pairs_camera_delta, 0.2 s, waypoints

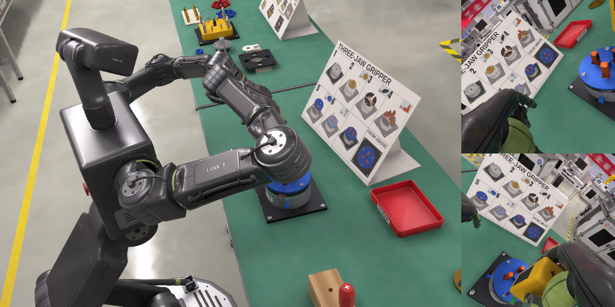R 90 -56 1239, 10 75 65, 96 -23 12, 35, tips 16 22 124, 21 73 126, 4 72 125, -12 65 122, -27 67 110. L 95 -106 1463, 13 77 63, -99 6 13, 64, tips 15 7 124, 15 -100 125, 6 -43 75, -10 -40 67, -21 -39 59. Base. Camera 1003, -12 -77 -63

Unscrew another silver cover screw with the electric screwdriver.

R: position x=+1 y=+7 z=+5 rotation rx=-0.5 ry=-0.2 rz=+0.2 grip=-15 thumb thumb_x=+4 thumb_y=+39 thumb_z=-15 index index_x=-1 index_y=-27 index_z=-8 middle middle_x=+1 middle_y=-14 middle_z=-5 ring ring_x=+0 ring_y=+0 ring_z=+0 little little_x=-1 little_y=+1 little_z=+0 | L: position x=+1 y=+0 z=+1 rotation rx=+0.1 ry=-0.1 rz=+0.0 grip=+1 thumb thumb_x=+0 thumb_y=+0 thumb_z=+0 index index_x=+0 index_y=+0 index_z=+0 middle middle_x=+0 middle_y=+0 middle_z=-1 ring ring_x=+0 ring_y=-1 ring_z=+0 little little_x=+0 little_y=+0 little_z=+0 | base forward=+0 left=+0 turn_left=+0.0
